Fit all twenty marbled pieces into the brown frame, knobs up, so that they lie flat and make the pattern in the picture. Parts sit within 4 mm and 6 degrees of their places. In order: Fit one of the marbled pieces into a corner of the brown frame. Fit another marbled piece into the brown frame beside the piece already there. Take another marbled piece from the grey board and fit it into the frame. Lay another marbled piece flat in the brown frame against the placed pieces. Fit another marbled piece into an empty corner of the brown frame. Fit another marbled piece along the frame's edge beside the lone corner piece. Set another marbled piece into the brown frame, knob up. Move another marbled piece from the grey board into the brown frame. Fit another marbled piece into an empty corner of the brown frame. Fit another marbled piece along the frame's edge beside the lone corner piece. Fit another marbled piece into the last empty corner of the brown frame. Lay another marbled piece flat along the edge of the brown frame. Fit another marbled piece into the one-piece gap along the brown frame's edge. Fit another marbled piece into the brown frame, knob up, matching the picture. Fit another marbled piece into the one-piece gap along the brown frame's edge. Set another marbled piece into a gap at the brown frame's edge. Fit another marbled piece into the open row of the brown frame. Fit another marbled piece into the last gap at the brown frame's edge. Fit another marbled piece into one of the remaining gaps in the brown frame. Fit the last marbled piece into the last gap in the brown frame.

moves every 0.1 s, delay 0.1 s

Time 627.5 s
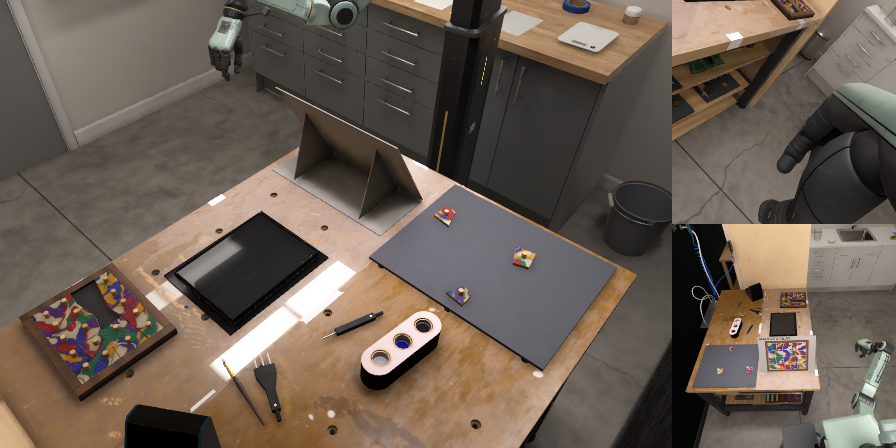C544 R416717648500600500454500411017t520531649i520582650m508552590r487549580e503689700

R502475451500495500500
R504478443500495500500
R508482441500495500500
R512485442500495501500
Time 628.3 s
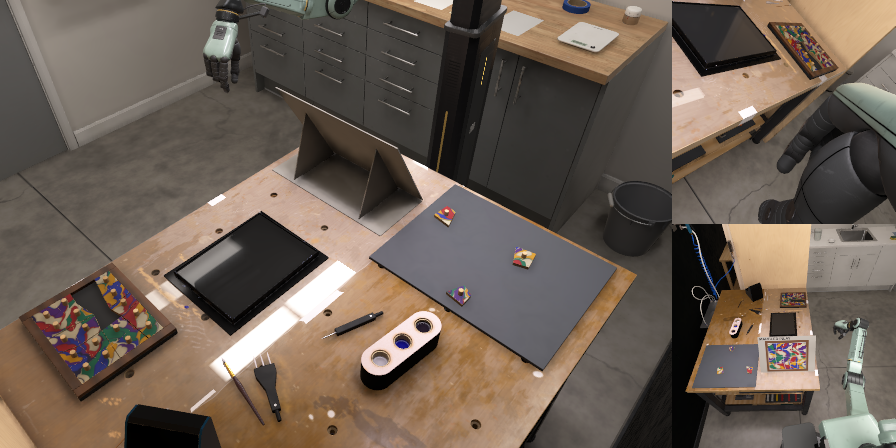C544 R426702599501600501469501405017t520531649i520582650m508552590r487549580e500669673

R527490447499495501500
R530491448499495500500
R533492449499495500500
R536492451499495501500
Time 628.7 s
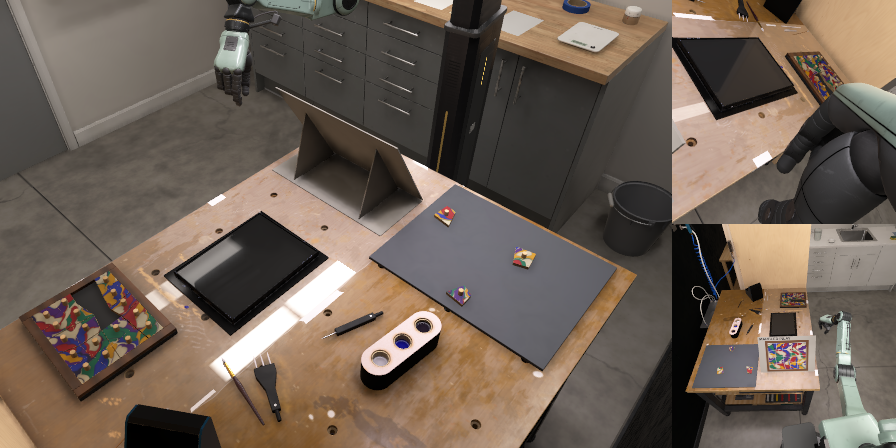C544 R439698575501600500477500403017t520531649i520582650m508552590r487549580e504660660

R539493454500494501500
R541493456500494500500
R543493457499495500500
R545494460499495500500
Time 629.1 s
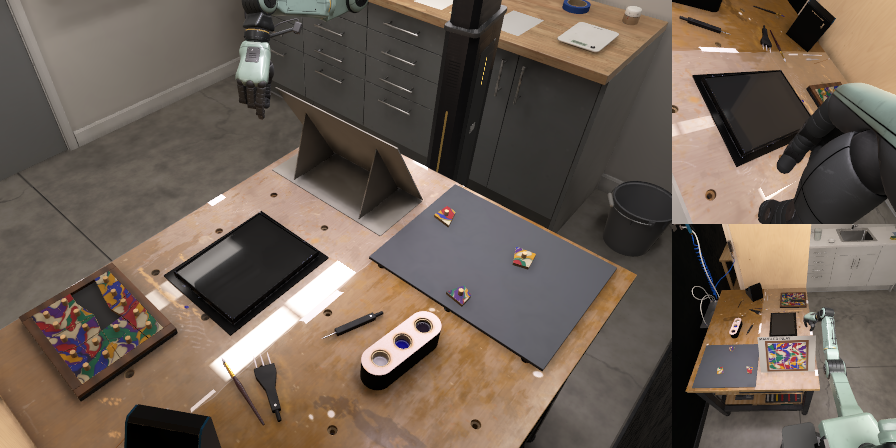C544 R457695554500600501485501401017t520531649i520582650m508552590r487549580e512654648

R547494462499495500500
R549494465499495500500
R549494468500495500500
R541495476500496500500
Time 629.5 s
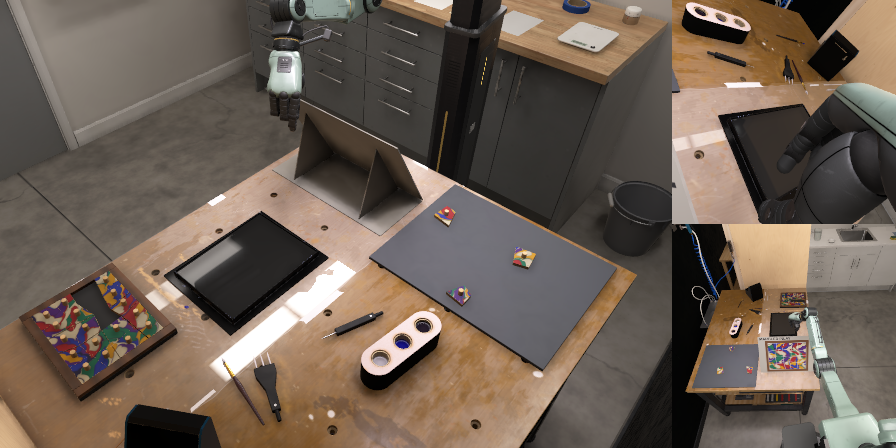C544 R479693538500600500493500400017t520531649i520582650m508552590r487549580e522651640

R530497484499497500500
R515500493
hold
hold
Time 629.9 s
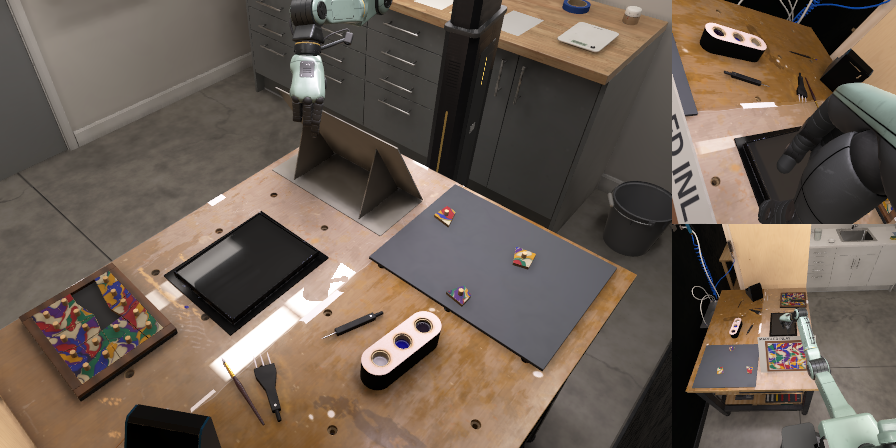C544 R487692534500600500496500400017t520531649i520582650m508552590r487549580e526652637

B499500500
B493500493
R501499500 B482500480
R501499500 B469501466
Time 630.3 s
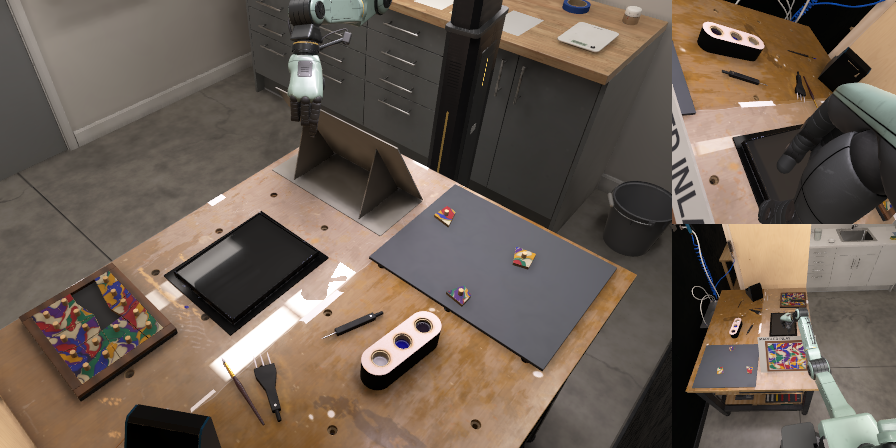C544 R484692535500600500493500400017t520531649i520582650m508552590r487549580e527652637

B459502456
R502500499 B454502450
B452502449
B454502451
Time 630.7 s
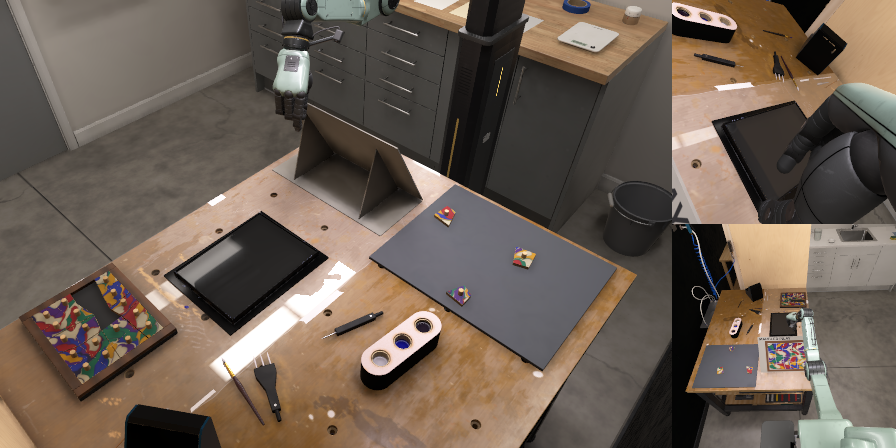C544 R475692541500600500478500402017t520531649i520582650m508552590r487549580e532652636

B460502456
B470501466
B482500481
R499500501 B492500495
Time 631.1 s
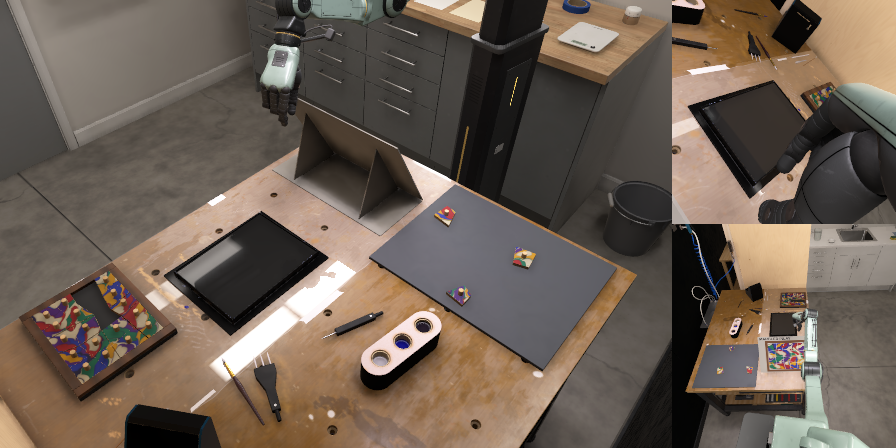C544 R469692545500600500468500405017t520531649i520582650m508552590r487549580e536652634

R499500501 B491500508
B482500523
R504500496 B471499537
R507500493 B462498548
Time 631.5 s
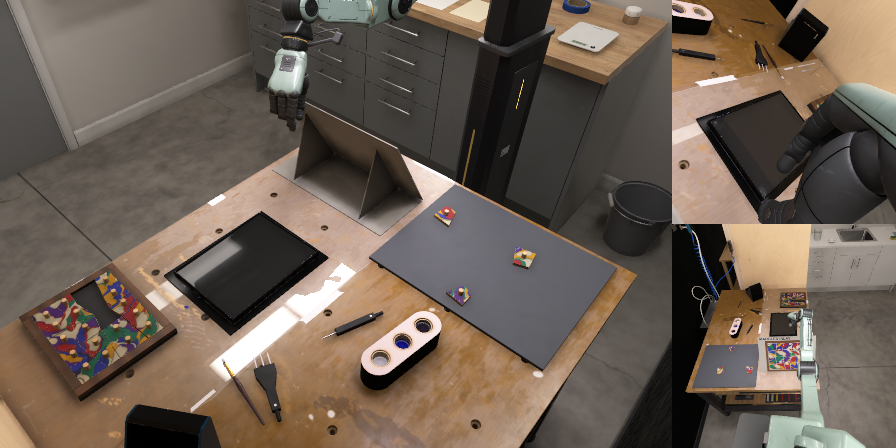C544 R482692531501600499474499403017t520531649i520581650m508552590r487549580e544652623

R506500494501499501500 B457498552
R502499499 B456498552
R499498503500500500500 B460498549
B467499540
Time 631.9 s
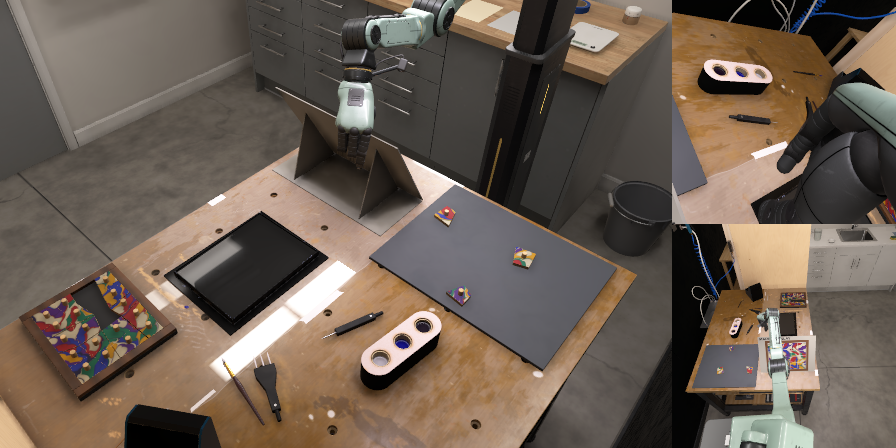C544 R524692496500600500491500400017t520531649i520582650m508552590r487549580e569651597

R498499503 B476499528
R497500503 B487500515
R496500503
hold
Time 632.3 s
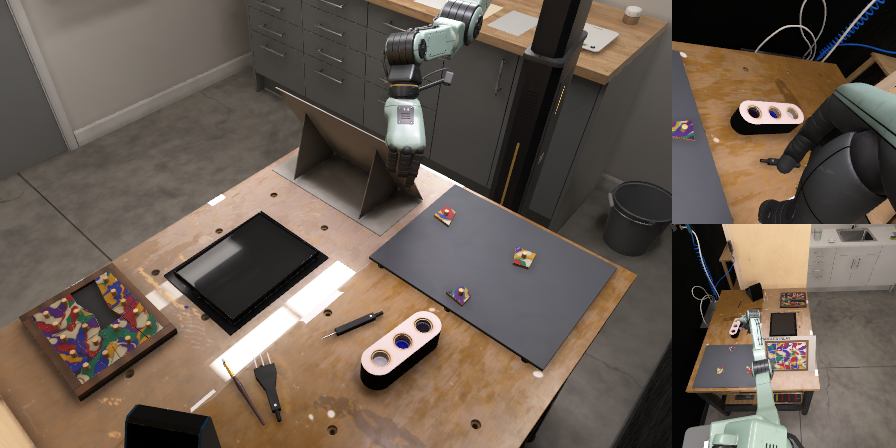C544 R539692486499600500496500400017t520531649i520582650m508552590r487549580e578651589

hold
hold
hold
hold
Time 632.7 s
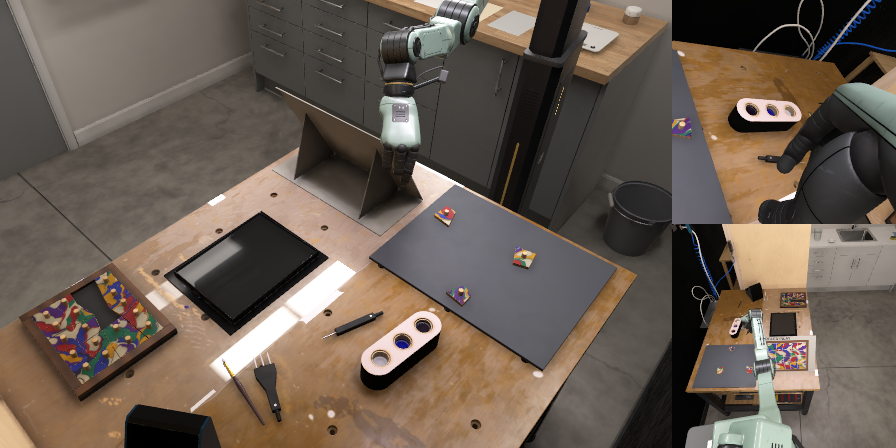C544 R538692487500600500496500400017t520531649i520582650m508552590r487549580e577651590

hold
R501500501
R512502497500499500500
R526506493500498500500
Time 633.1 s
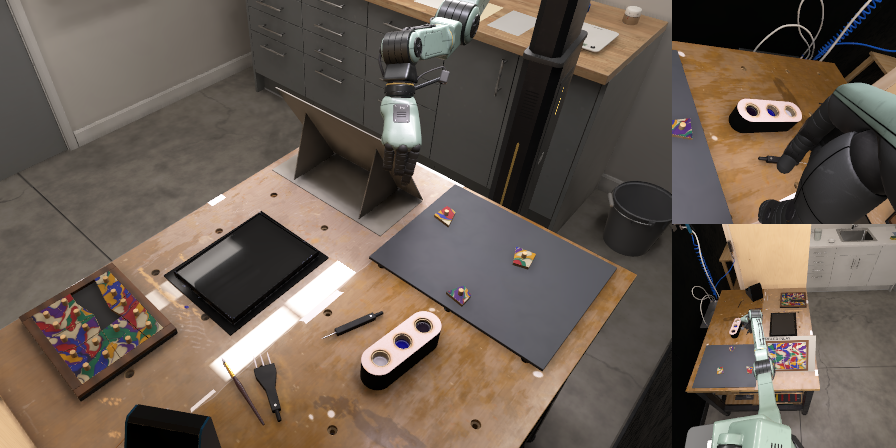C544 R540692487500600500496500400017t520531649i520582650m508552590r487549580e579652590

R541510490500497500500
R552514489500497500500
R556516490500497500500
R556518492500496500500
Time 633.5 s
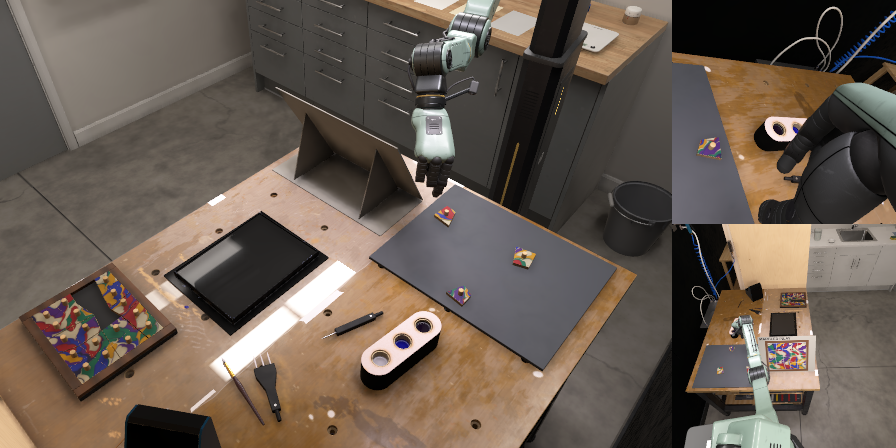C544 R561698482500600500501500400017t520531649i520582650m508552590r487549580e590662588

R556520493500496500500
R555522495500496500500
R554524497500496500500
R553526499500496499500
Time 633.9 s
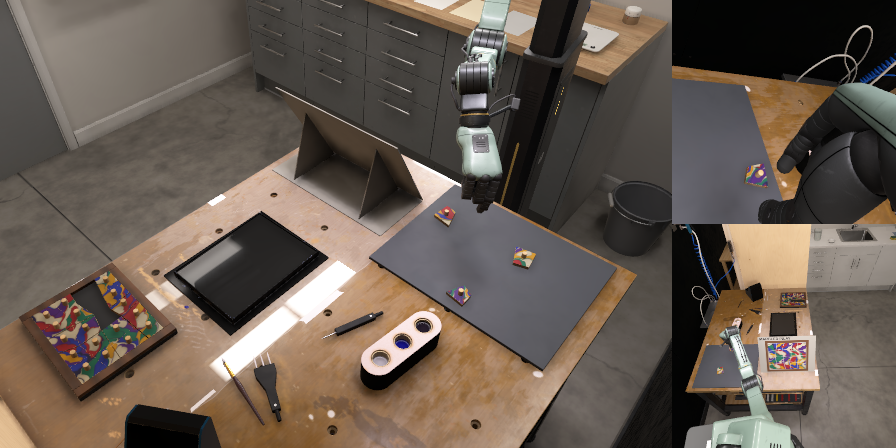C544 R586708479499600500507500400017t520531649i520582650m508552590r487549580e603672589

R552529500500496499500
R549533501500497500500
R544538503500497500500
R539541504500497500500
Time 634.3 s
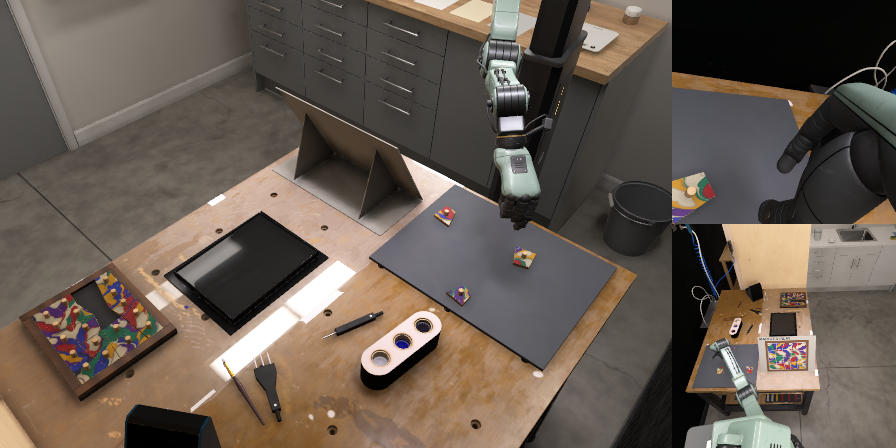C544 R608723480500600500512500401017t520531649i520582650m508552590r487549580e614681593

R529542503500498499500
R519540502
R509532501499499500500
R502524501
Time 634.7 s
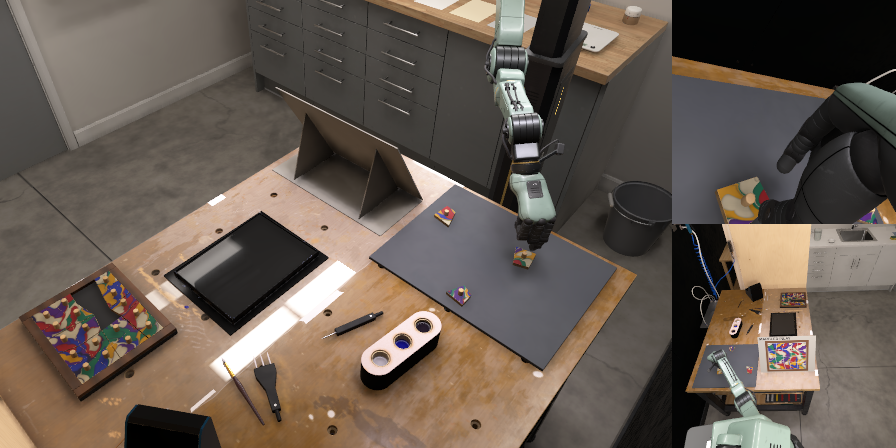C544 R617740481500600500515500401017t520531649i520582650m508552590r487549580e618685595

R500513501
hold
hold
hold
hold
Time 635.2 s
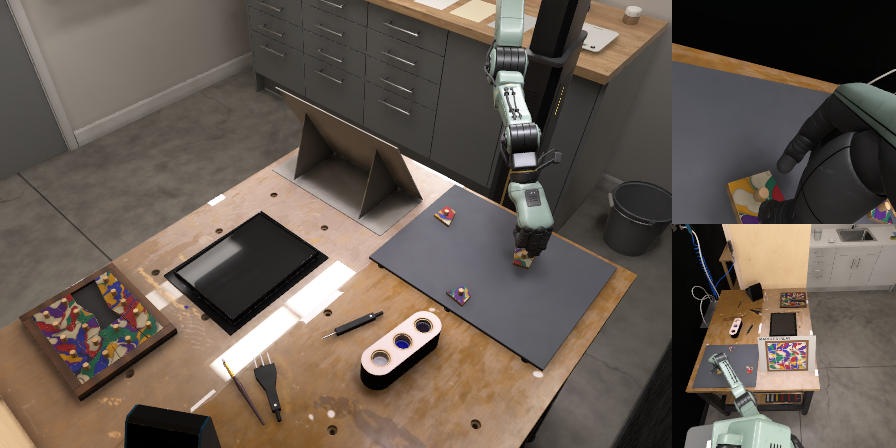C544 R617744481500600500515500401017t520531649i520582650m508552590r487549580e618686596

hold
R500500499
hold
R501499499
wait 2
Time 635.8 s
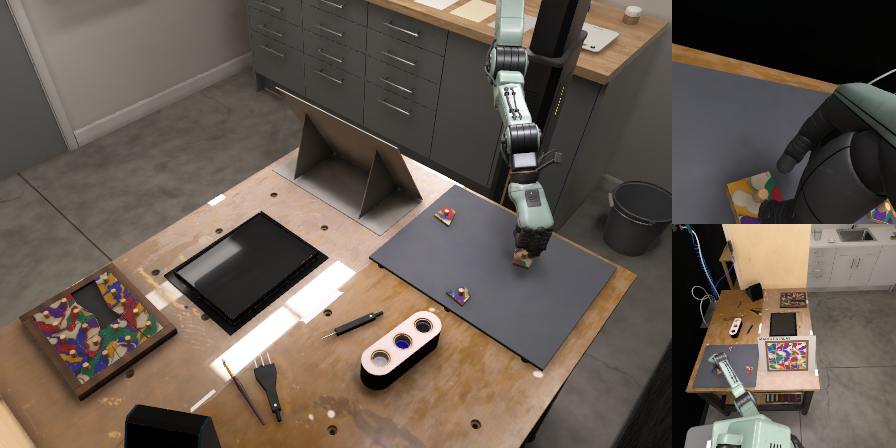C544 R617743480500600500515500401017t520531649i520582650m508552590r487549580e618685595

hold
R500506501t500503500i500496500
R500512502t500505500i500494500
R500514501
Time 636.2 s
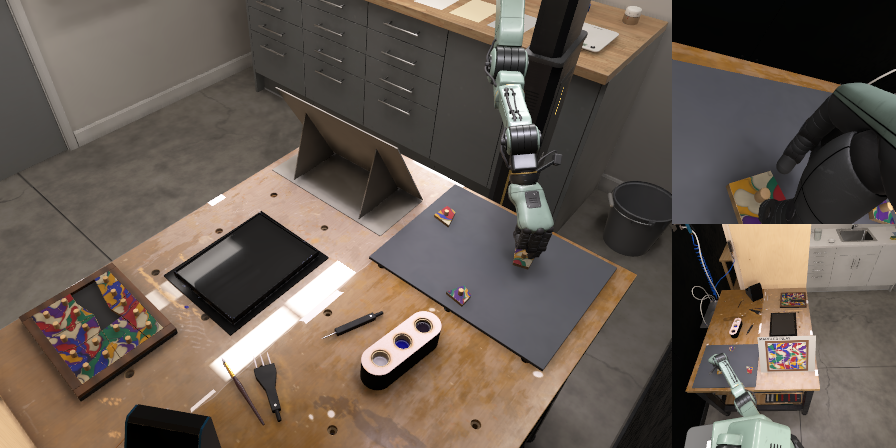C544 R617746481500600500515500401013t520533649i520579650m508552589r487549580e618685596

R500512500t500504500i501494500
R500507500500500500500t500504500i501494500
R500504501i501494500
Rt500504500i501494500
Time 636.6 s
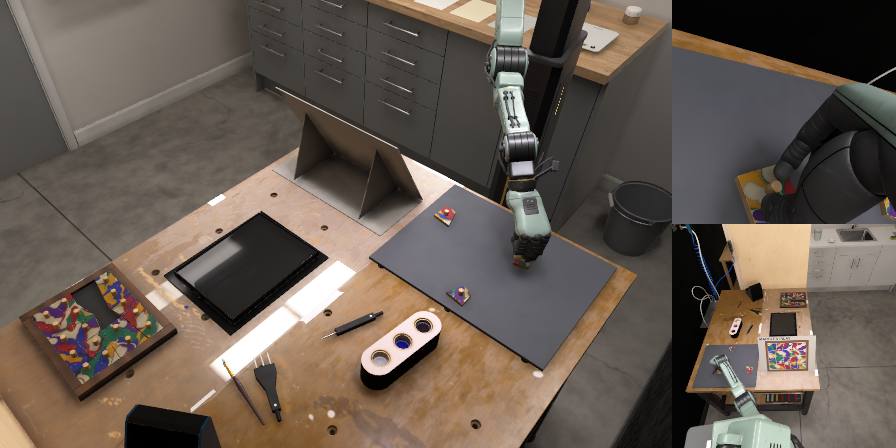C544 R617750481500600500515500401005t520538649i522571650m508552590r487549580e618685595

R500501500t500504500i501494500
Rt500504500i501494500
Rt500501500i500498499
Rm500500498r500500499
